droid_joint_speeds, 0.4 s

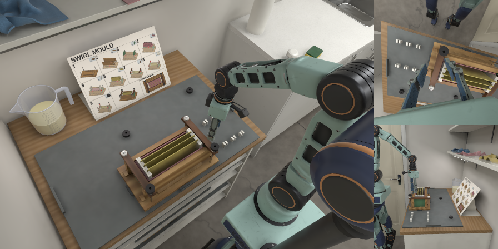R joints -6 2 -8 130 1 48 147, 360 -8 214, 0 0 -100, -51 86 0, 56. Torso joints 447. Base. Camera 0 470 1052, 42 -39 -82, -60 -80 8

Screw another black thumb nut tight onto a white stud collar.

[0.13, 0.60, -0.13, -0.58, 0.17, 0.00, -1.40, 0.60, 0.000, 0.000, 0.000, 0.000]
